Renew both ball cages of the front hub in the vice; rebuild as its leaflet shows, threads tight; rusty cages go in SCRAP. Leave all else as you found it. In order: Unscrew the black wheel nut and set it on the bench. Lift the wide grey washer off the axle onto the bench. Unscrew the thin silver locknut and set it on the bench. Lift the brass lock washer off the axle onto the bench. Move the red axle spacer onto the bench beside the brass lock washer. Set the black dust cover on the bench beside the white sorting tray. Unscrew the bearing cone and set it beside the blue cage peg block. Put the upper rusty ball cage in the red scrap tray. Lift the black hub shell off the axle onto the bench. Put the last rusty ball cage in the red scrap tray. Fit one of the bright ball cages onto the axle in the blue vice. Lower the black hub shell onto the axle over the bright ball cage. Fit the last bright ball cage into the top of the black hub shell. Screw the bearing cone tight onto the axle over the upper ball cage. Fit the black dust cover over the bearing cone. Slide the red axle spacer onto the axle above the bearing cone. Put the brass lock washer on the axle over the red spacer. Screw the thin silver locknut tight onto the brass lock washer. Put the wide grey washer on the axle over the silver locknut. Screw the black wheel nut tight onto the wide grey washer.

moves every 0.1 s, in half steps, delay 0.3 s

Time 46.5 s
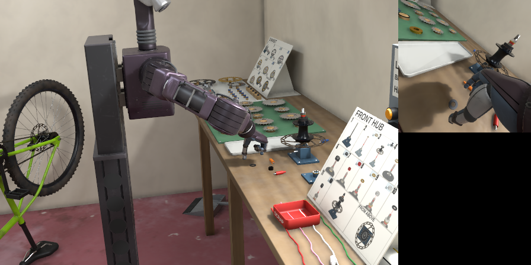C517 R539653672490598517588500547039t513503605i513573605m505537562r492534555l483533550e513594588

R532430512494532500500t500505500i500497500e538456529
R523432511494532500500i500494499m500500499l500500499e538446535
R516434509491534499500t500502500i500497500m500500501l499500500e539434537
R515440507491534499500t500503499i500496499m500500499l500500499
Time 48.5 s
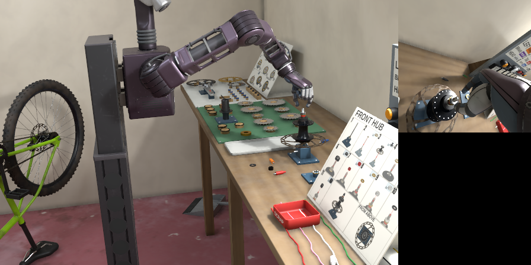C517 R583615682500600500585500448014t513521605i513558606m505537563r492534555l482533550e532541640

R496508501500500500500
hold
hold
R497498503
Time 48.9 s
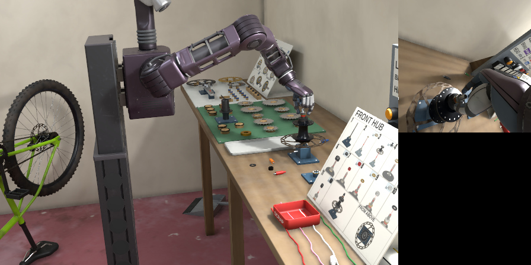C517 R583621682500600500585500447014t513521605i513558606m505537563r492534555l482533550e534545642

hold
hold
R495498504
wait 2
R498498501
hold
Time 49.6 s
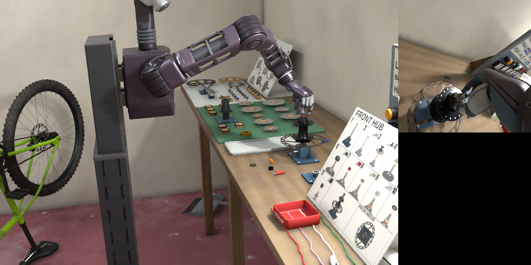C517 R583621683500600500585500447014t513521605i513558606m505537563r492534555l482533550e534545642

hold
R498498501500502500500
Rt500507500i501494500
R498500501500502500500
Rt500507500i501494500
Rt500502500i500494500
Rt500508498i500493498
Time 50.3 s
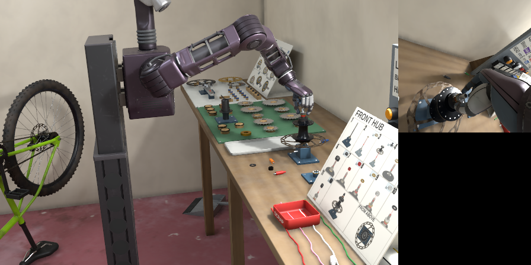C517 R583621682500600500584500446010t513523605i513555606m505537563r492534555l482533550e534545642

Rt502520492i503481492m500500497r500500498l500500498
Rt504531485i506472484
Rt505533483i506470483r500500497
R497498503500496500500m500500497l501500498
R497498503500472500500r500500498
R496498501500446500500m500500497r500500498l501501498
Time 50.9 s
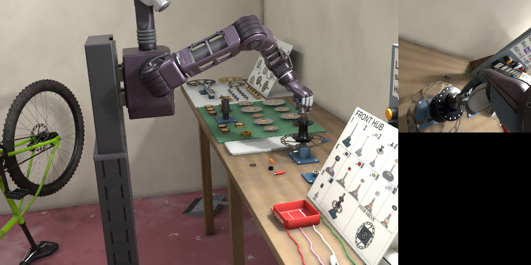C517 R583621682500600500584500446004t512527604i514550605m505537560r492534553l482533548e534545642

R496498501500432500500m500500497r500500498l500500498e501526423
R499498503500428500500
R499498503502428499500t501531484m500500498r499500498l500500498e494530424
R498498505502426499500t498531484i506470483m500500498r499500498e492534429
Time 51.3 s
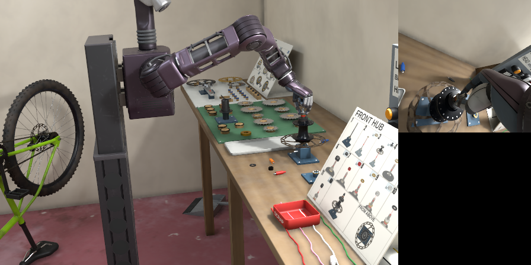C517 R583621682500600500595500469003t515528604i513551605m505537557r492534551l483533546e534545637

R498498505500416500500
R498498505500404500500
R496498506500406500500t494530485m500501498r500501499l500501499
R496498506502412499500
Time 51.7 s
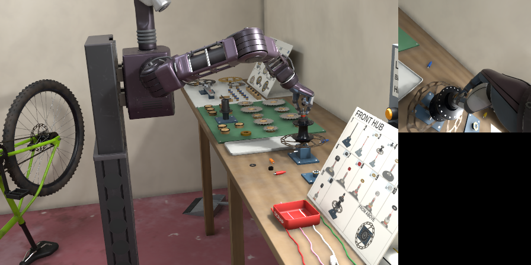C517 R583621682500600500598500520003t520529604i513551605m506537554r492534549l482533544e533551622

R496498506502416499500
R495498504500416500500
R495498504500412500500
R497498503500406500500t496530484i506468482r500501499l500501500
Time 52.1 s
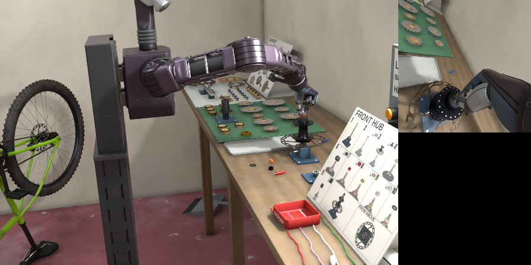C517 R584621682500600500567500575003t519529604i513551605m506538552r492535548l482534543e531557613

R496498501500398500500t498528487i506471485
R496498501500422500500t498513496i502486495
R497498503500462500500t502500500i499500500r500499501l500499500
R496498501t502498500i500503500
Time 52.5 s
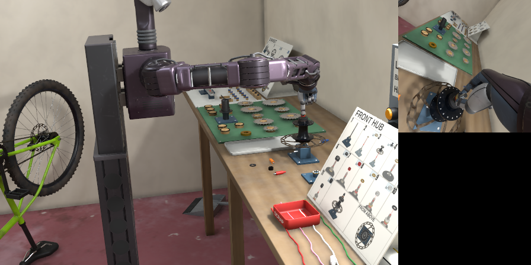C517 R583621682500600500510500600004t514528604i513551605m506538552r492535547l482535543e534570614

Rt501496500i500505500
Rt499493499i500507499m500500502r500500502l500500501
Rt498494500i500506500m500499506r500500505l500499503
Rt498497500i500502500m500498506
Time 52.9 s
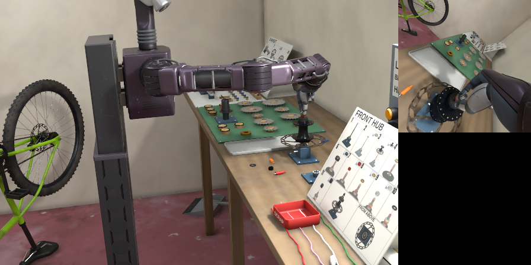C517 R583621683500600500484500599008t515526605i513554606m506538552r492534548l481534543e537574621

Rm500499506r500500502l501499504
Rm500500505r500500502
R498500501t499501500m500500502r500499502l501500503
Rm500500502
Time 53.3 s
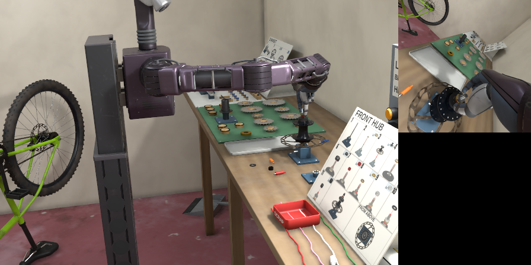C517 R583621682500600500484500599015t514520605i513559605m506536558r492534552l481533546e537574621

Rr500500502
Rl500500501
hold
hold
R498498501500542500500e485484465
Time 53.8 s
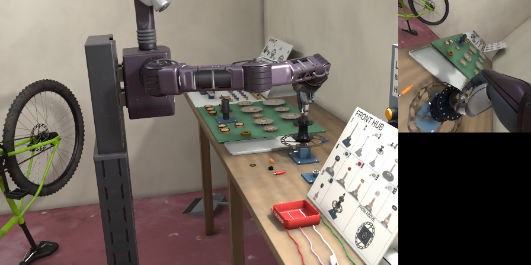C517 R583621682500600500484500599014t513521605i513558605m506536562r492534555l482533549e537574621

R498496501500584500500
R496496499500598500500e473450448
R494496502502592499500e478430474
R497498503502586499500
R497498503502582499500
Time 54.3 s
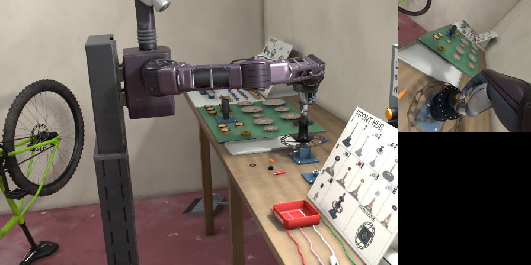C517 R584621682500600499512501599014t513521605i513558605m506536562r492534555l482533550e534571615

R496498501500580500500e496466512
R498498501500588500500e507502514
R501498502500600500500
R501500502500606500500
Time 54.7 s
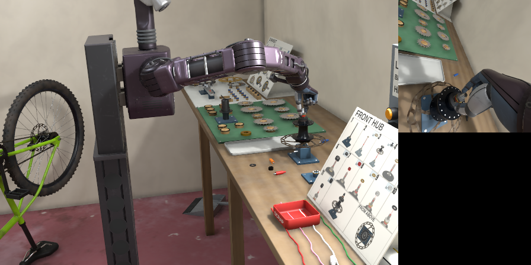C517 R583621682500600500567500574014t513521605i513558605m506536562r492534555l482533550e531557613

R499500504499606498500e520482574
R498500505499606498500e515462597
R497498503497604499500t500505500i500496500e506446612
R498496501498570501500e500460583
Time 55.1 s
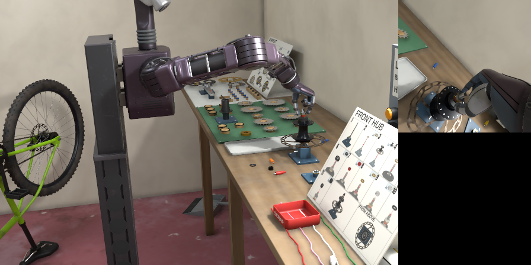C517 R583621682499600500599501516014t513521605i513558605m506536562r492534555l482533550e533556619

R498496501498530501500t500505500i500495500
Rt500505500i500495500
R497500499t500505500i500495500
Rt500500499i501495500
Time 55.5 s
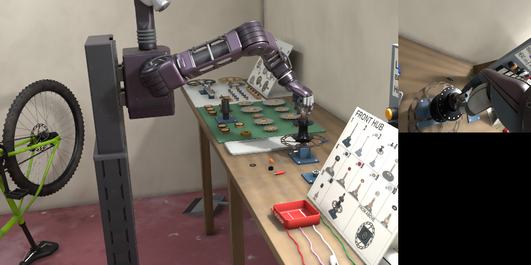C517 R583621683500600500588500453009t513524605i513556605m506536562r492534555l482533550e535548637

Rt500507498i501495498
Rt502519493i503483493m500500498r500500498l500500499
Rt503530486i505473486m500500497l500500498
Rt504533483i506471484r500500497l501500498
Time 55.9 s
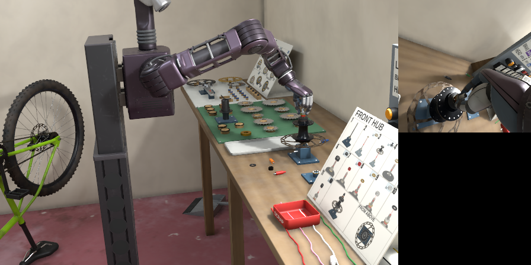C517 R583621682500600500587500450006t513525605i513552606m506536562r492534555l482533550e535548639

R498498501500496500500m500500497l501500498
R498498501500462500500t504532484m500500497r500500498l501500498
R498498501500424500500r500500498l500500498
R498498501500400500500t503531484m500500497r500500498l500500498e489520408
R499498503502394499500
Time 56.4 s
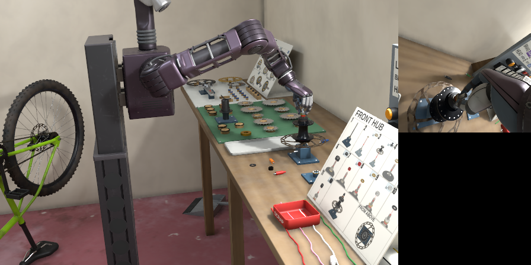C517 R583621682500600500588500453003t513528604i513551605m506536558r492534552l483533547e535548638

R499498503502398499500t500531485m500500498r500500498l500500498
R498498505502400499500e485516446
R498498505502406499500t498530485m500501498r500501498
R497498503502412499500e496538465
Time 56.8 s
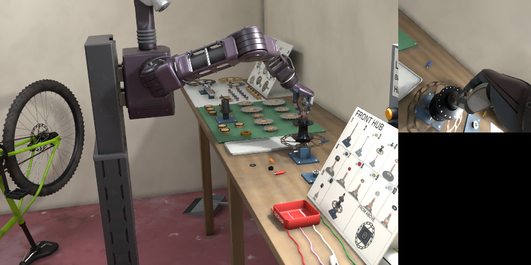C517 R583621682499600500598501520003t517528604i513551605m506537555r492534550l482533545e533551623

R497498503500416500500
R497498503499416498500
R497498503500412500500i506470483r499501499l500501499
R496498501500406500500
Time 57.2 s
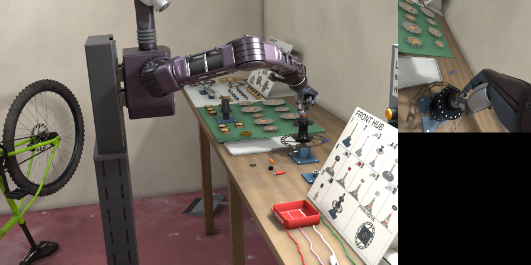C517 R584621682499600500566500575003t516528604i513551605m506537553r492534548l482533544e531556613

R494498502500398500500t498527487i506472486
R494498502502422499500t498513495i502486495
Rt500499500i500501500r501499501l500499501
Rt501498500i500503500
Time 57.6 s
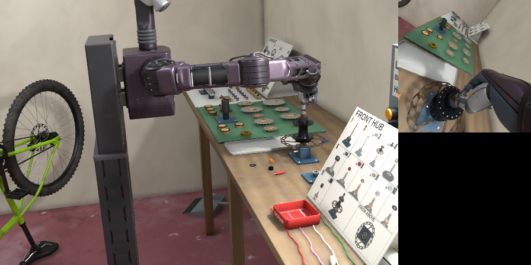C517 R584621682500600500509500600003t516529604i513552605m506538553r491535548l482534543e534569614

Rt501496500i500504500
Rt499493500i500505500m500499502r500500502l500500501
Rt498494500i500505500m500500505r500500503l500500503
Rt497496500i500502500
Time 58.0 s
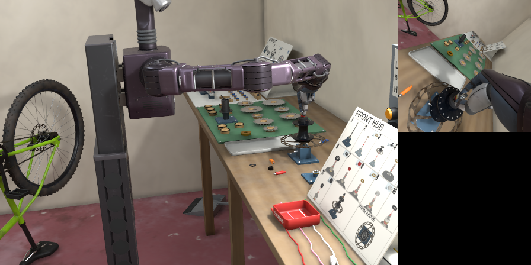C517 R583620682500600501484499599007t516526604i513555605m506538553r492534548l482533544e537574620

R499498503499512498500m499500505l500501503e497490491
R499498503497550499500m499500505r499500502l500500502
R496498501498586501500i500499500m500499503
R496496499502596499500m500500503l500500501e473442454
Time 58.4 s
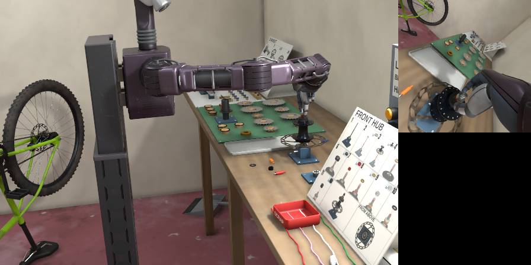C517 R583621682500600500485500599015t514521604i513559605m506537557r492534551l482533547e537574621

R496496501502592499500r500500502l501500501
R497498503502586499500e484412508
R497500503502582499500r500500502e488426521
R497498503500580500500l500500501e497466516
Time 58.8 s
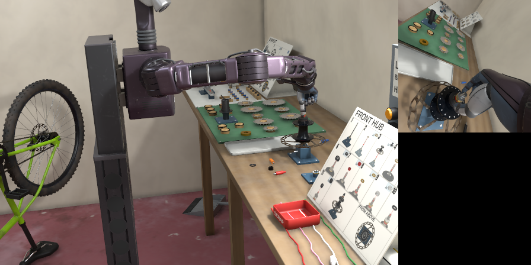C517 R583620682500600499540501592015t513520604i513558605m505536562r491534553l481533548e533566613

R496498501500588500500r500500501e508504516
R500498500500602500500l500499501
R501500502499610498500
R499500504499610498500e522484581
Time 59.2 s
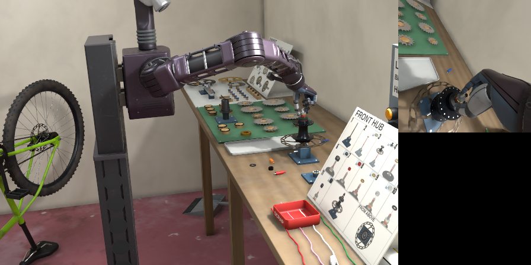C517 R583621682499600499584501555015t513520604i513558605m505537562r491534555l482533550e531553615

R499500504499608498500e516472598
R499498503498602501500t500504500i500495500e505458611
R496498501498568501500
R496496501497528499500t500504500i500495500
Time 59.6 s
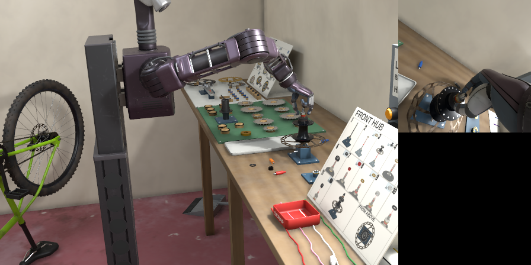C517 R583621682500600501599500483015t513520604i513558605m505537562r492534555l482532550e534553625

Rt499504500i500494500
Ri500495500
Rt500499500i501494500
Rt500506499i501493498
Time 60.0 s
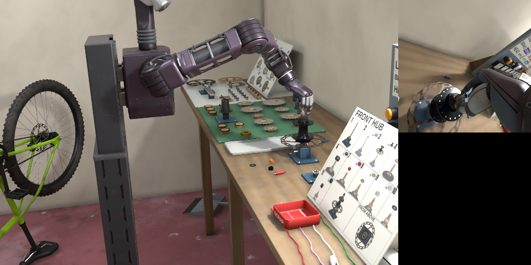C517 R583621682500600500584500446008t513524604i513553606m505537562r492534555l482532550e535548640

Rt502519494i504481492m500500498r500500498l501500498
Rt504530487i506472484m500500497
Rt504531485i505470482r500500497
R498498505500494500500t504532484i502469482m500500497l501500498e497494499
R499498503500458500500m500500497r500500498e492490467
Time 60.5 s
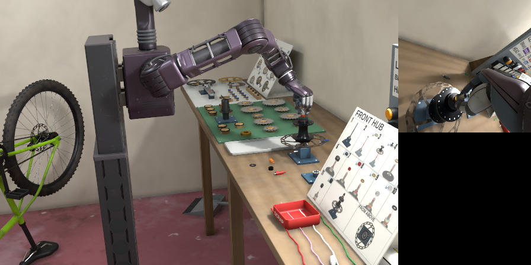C517 R583621682500600499584500446006t513525604i515550606m505537562r492534555l482532550e535547640

R496498501501418502500r500500498l500500498e492508422
R496498501503396501500i506469482m500500497r500500498l500500498e492534393
R498500501502394499500
R499498503500392500500t503530486m500500498r500500498l500500498
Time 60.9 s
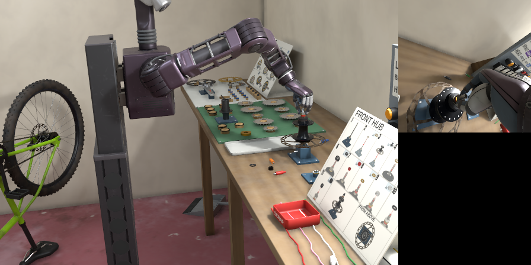C517 R583621682500600499590500456004t512527604i514550605m505537558r492534552l483533547e534547638

R497498503500396500500t501530485m500500498r500500498
R497498503502404499500
R495498504502414499500t499529486m500500498r500501498l500501499
R495498504500418500500
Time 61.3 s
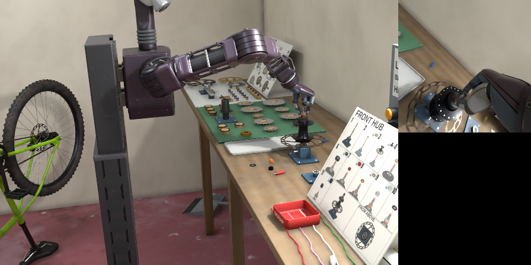C517 R583621682500600499596501528004t517528604i513550606m505537555r492534550l482533545e532552619

R494500502500414500500
R494498502501410502500
R496498501501402502500t498529485i507468481m500501499r500501499l500501499
R494498502500400500500t498525489i506471485r500501500
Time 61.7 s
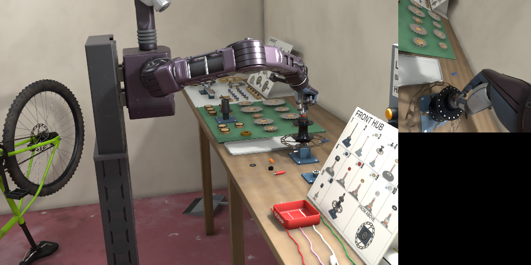C517 R584621682500600499560500580004t517527604i513550606m505537553r492534548l482533544e531559612

R494498502500426500500t498511497i502487496
Rt500499500i500501500m500499501r500499500l500499501
Rt501498500i500503500r500499500
R496500499t501496499i500504499
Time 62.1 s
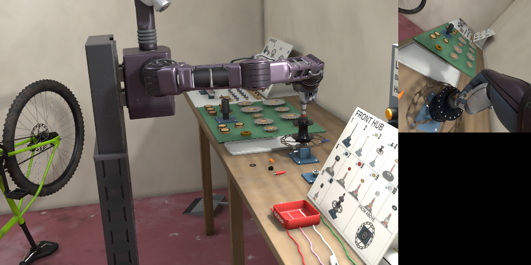C517 R584621683500600500498500600004t517528604i513551606m505538552r492535547l482534543e536572617

Rt499493500i500506499m500499503r500500503l500500502
Rt497495500i500506499m500499506r500499503l501500503
Rt496497501i500504500r500499506
R498498501500516500500i500501500m500500505l501499504
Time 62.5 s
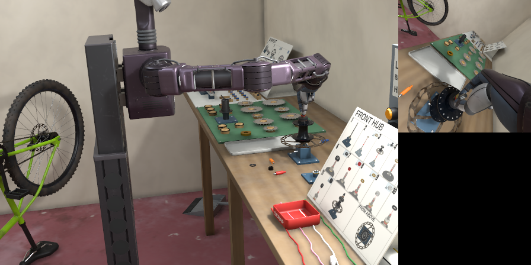C517 R583620682500600500484500599008t517525604i513555606m505537553r492534547l482533544e537574621

R498498501499558498500i500498500m500501504e482476455
R498496501499592498500i500498500l500500503
R494496502500598500500r500500501l500500501e473434459
R495496504502592499500l500500501
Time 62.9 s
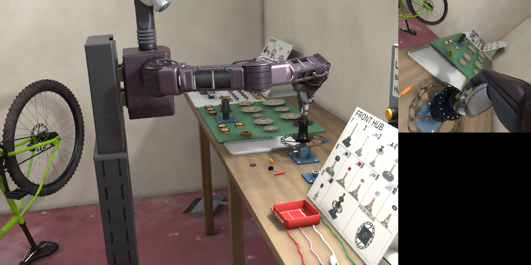C517 R583621682500600500488500599015t514520605i513560605m505536559r492533553l482533547e537574620

R497498503502586499500r500500501e484416508
R497498503502582499500e491440516
R496498501500580500500e500482511
R498498501500592500500e510508518
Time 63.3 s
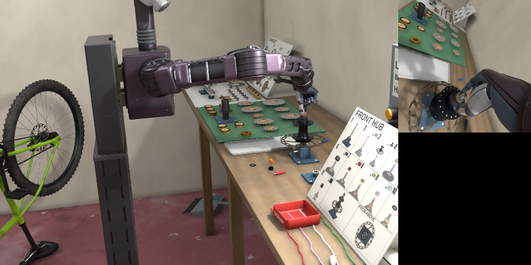C517 R583620682500600499550501586015t513520605i513558605m505537562r492533554l482533550e532562612

R501498502500606500500
R501498504499612498500e522488569
R499500504499614498500e520474593
R497500503499616498500e511456615
